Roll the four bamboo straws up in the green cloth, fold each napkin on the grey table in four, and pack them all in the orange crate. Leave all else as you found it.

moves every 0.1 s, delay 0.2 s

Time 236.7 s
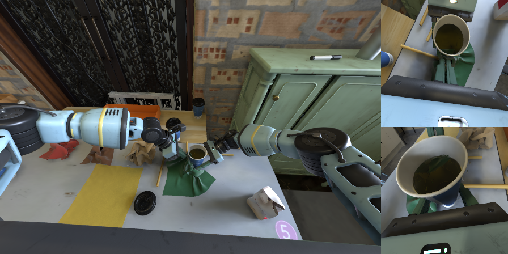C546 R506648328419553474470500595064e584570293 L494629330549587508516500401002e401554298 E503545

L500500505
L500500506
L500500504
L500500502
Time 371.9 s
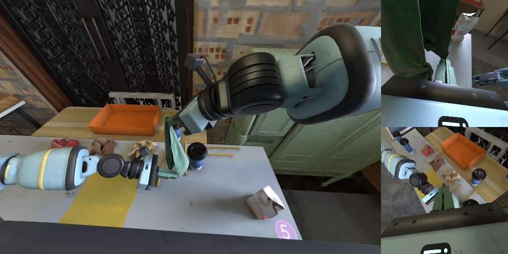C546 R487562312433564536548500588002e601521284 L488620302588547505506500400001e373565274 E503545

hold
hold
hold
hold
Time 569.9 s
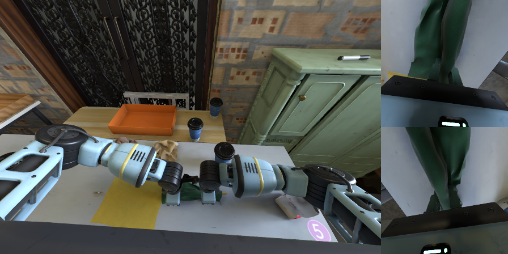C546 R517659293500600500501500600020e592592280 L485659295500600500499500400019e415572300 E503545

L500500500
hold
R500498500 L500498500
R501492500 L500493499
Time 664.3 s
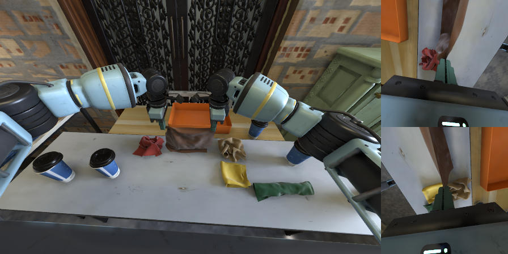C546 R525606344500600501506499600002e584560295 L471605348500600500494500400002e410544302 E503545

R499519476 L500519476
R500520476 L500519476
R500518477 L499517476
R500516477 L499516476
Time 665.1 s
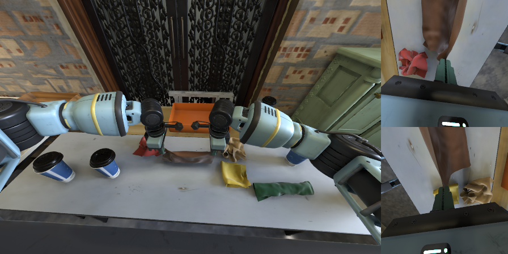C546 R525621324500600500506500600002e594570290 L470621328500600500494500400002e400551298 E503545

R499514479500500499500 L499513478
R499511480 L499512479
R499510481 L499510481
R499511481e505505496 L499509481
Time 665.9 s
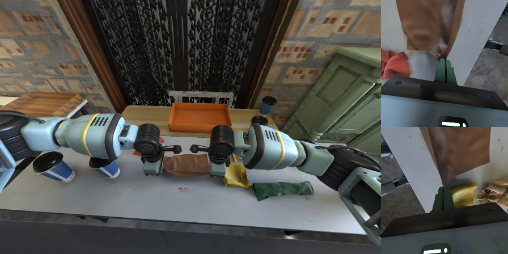C546 R524632306500600500506500600002e598577285 L469631310500600500494500400002e396556295 E503545

L500500500
hold
hold
hold
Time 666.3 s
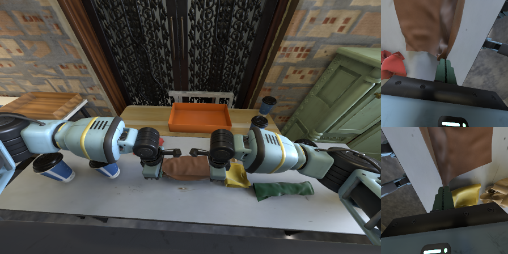C546 R524633304500600500506500600002e598579284 L469632308500600500494500400002e395558295 E503545

R497499515496500500500 L496501508497500500500e500496500
R494499530493500500500 L493502517493500500500
R494500539493500500500 L493502528493500500500
R496504540495500500500 L495505536495500500500
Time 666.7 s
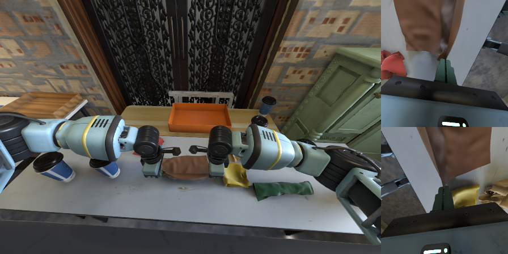C546 R523633309500600496506504600002e597579286 L468633311500600497494497400002e395557295 E503545

R498508540497500500500 L498509538496500500500
R498515539497500500500 L498515537496500500500
R498521535497500500500 L498520533497500500500
R498526531497500500500 L498525529497500500500
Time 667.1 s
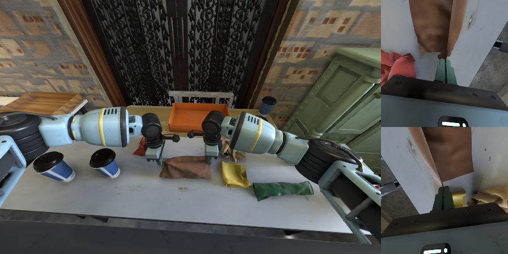C546 R521636325501599488506512599002e587577290 L466636325500599488494488401002e399559297 E503545

R499530525498500500500 L498528523497500500500e521514506
R500529519498500499500 L499528517498500500500
R500519510 L500517510499500500500
R500507503 L500506503
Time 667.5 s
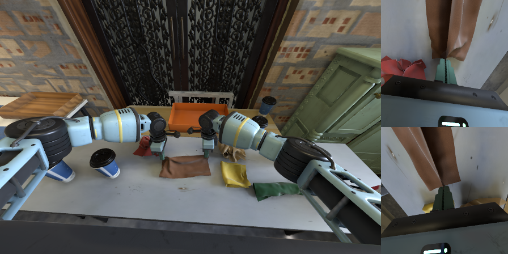C546 R520647338501599483506517598002e574579292 L466646337501598483494483402002e408565300 E503545

hold
hold
hold
hold
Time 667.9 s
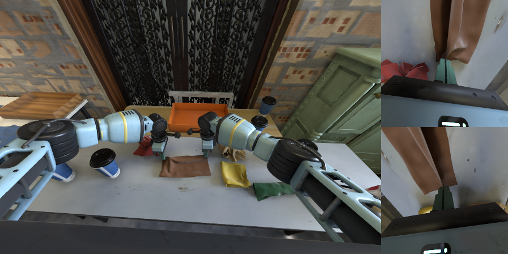C546 R520650340501598483506517598002e569580292 L466649339501598482494482402002e412567300 E503545

hold
R500500501
hold
hold
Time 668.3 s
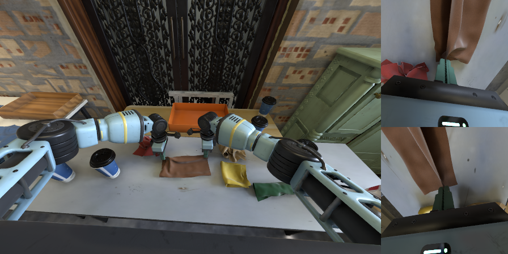C546 R520650340501598483506517598002e569580292 L466649338501598482494482402002e411567300 E503545

hold
R501508501499500501500 L499507501499500501500
R501516503498500502500 L498514502
R501519504497500501500 L498518502498500502500
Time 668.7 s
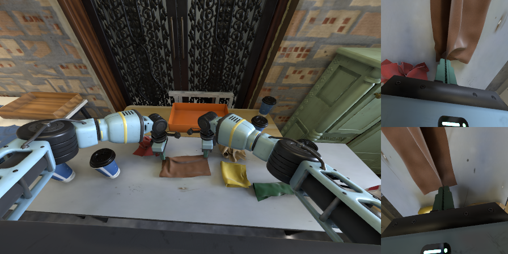C546 R520650340501598483506517598002e569580292 L466649339501598482494482402002e411567300 E503545

R500516504498500501500 L497515502498500502500
R501510502 L498509501
hold
hold
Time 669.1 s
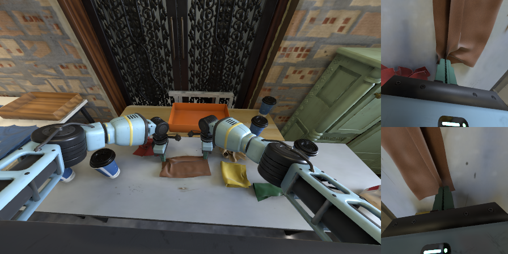C546 R520658341499598479506521598001e563582291 L465656339499598479494479402002e415571300 E503545

R501500500
R501500500500501500514 L498500500500500500508
R501500501500501500508 L498500502
R500499503500500500509 L499500503500500500516
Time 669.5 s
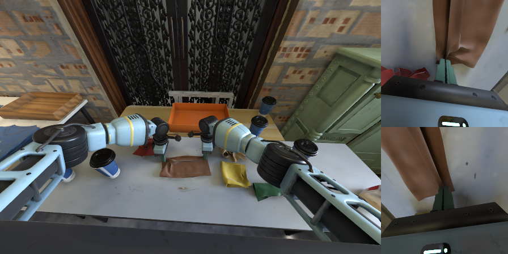C546 R520658341499598479506521598002e563583291 L465656339499598479494479402002e416572300 E503545

R499499504 L501499503
R500499504 L500498504
R500496507 L498495507
R500491510 L497491510
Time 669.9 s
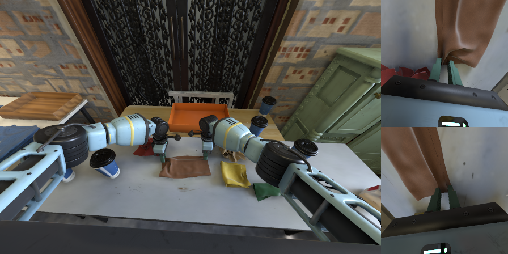C546 R521658342498598479506521598018e561582291 L464656340499598479494479402018e416572300 E503545

R500481510 L496482510
R502474507501500499500 L495475508
R505474502504500499500e529490505 L494475502504500500500e484482501
R508479495506500499500e542494502 L493480497507500500500e476482497
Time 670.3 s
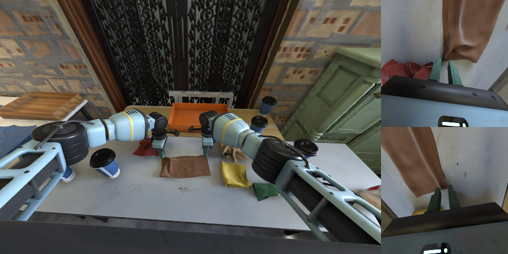C546 R521654346498598479506521598018e558579293 L463652344499598479494479402018e417570301 E503545

R509481491508500500500e543496499 L492482494508500500500e474484494
R509476489510500500500 L490478494510500499500e471483491
R511472488512500499500 L488475493512500499500e467481488
R509479490509500499500 L491481494509500499500
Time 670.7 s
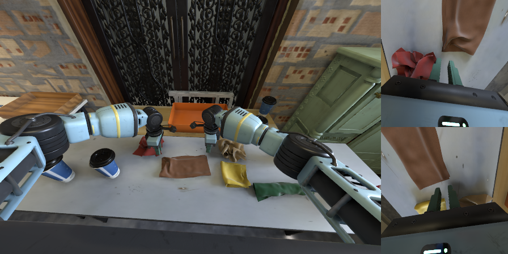C546 R524642344499599490506510599018e573576293 L460641343499599490494490401018e408563300 E503545

R504491494 L496492497
L499499500
hold
hold
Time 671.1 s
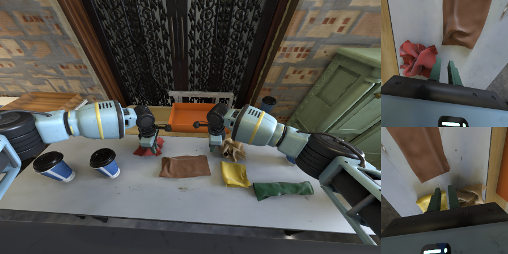C546 R527635341500600501507499600018e586573292 L457635341500600500494500400018e398557297 E503545

hold
hold
R499500500
hold
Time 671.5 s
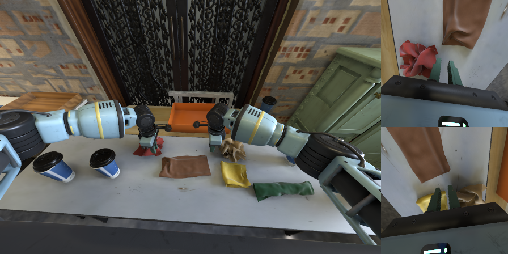C546 R527635341500600500506500600018e586573291 L457635341500600500494500400018e398557296 E503545

R500500499
hold
hold
R507498497 L501500497500492500500
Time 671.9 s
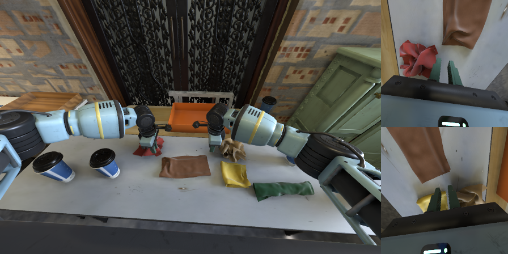C546 R527635340500600500506500600018e586573291 L457635341500600500494500400018e398557296 E503545

R513496494500500500503 L502500495500485500500
R516496492 L502500493500482500500
R515496492 L502500493500481500500
R515496492 L502500493500481500500
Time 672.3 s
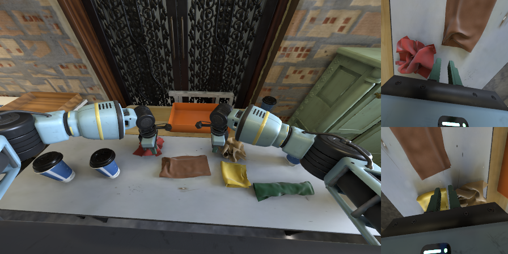C546 R530634339500600500506500600021e589573290 L457635340500600500508500400018e398557296 E503545

R515496492500500500504 L501500494500482500500e499498499
R515497492 L501500493500482500500e498497499
R515497493 L502500493500482500500
R516498492 L502501493500481500500
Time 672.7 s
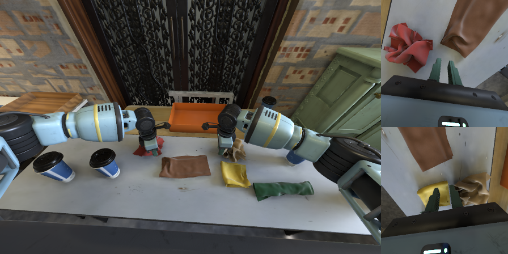C546 R537632335500600500506500600025e597573288 L458635337500600500536500407018e397558296 E503545

R516495493500500500503 L502499494500481500500
R515496492 L502500493500482500500
R515497492 L502501493500482500500
R513497491 L503503495499483499500
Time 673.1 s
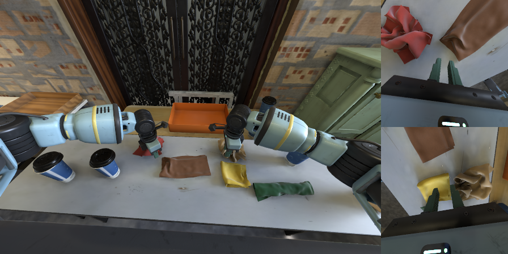C546 R544631332500600500506500600028e603572284 L459635334500600500561500420018e396558295 E503545

R511498490 L504506497499484499506
R510499490 L504507498500484500500e503502501
R510498491 L504507498500484500500e502501501
R509498491 L504507497500484499500e501503501
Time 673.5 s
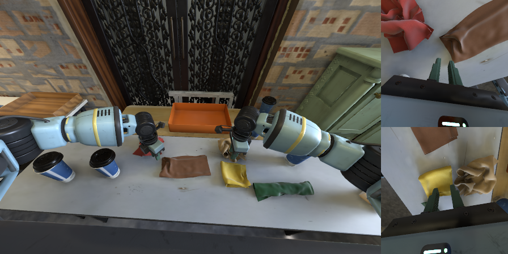C546 R549630328500600500506500600028e609571281 L460637332501600500579499438024e396560295 E503545

R510499490 L503509497499484499506
R510498490e511495492 L503507498500484499500
R510497490 L504506498500485499500
R510498490 L504507497500485499500
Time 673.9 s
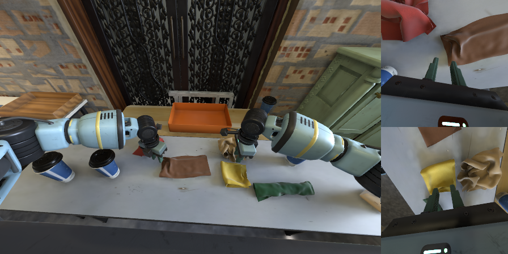C546 R553629324500600500506500600028e614571277 L461639331501600499590499457030e397561295 E503545

R510500490 L503509497499484500508
R509499491 L503507497500484500500
R509498491 L504507498500484499500
R510498490 L504507497500484499500
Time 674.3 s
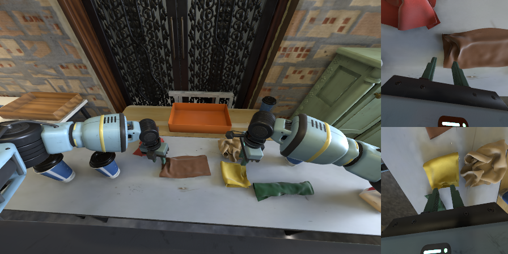C546 R557628319500600500506500600028e619570273 L463643330502600499598498482038e397564295 E503545

R510499490 L504507498500485499500
R506500494 L503504499500491499500
hold
hold
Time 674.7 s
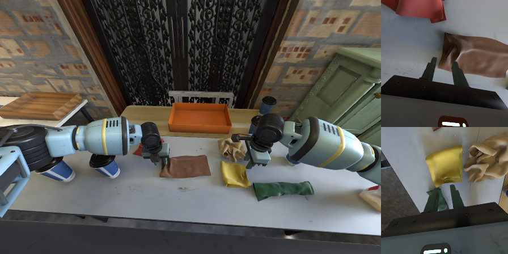C546 R561628316500600500506500600028e623569269 L464646329503600500600497503038e398566295 E503545

hold
hold
hold
R500500501
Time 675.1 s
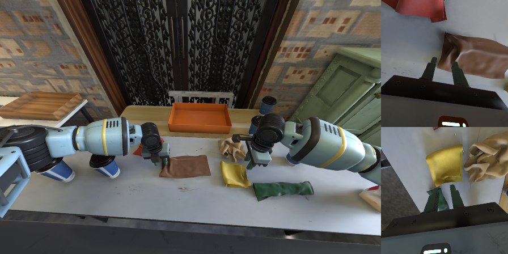C546 R562628315500600500506500600028e623569269 L465646329504600500600496506038e398567294 E503545

hold
hold
hold
L505514500
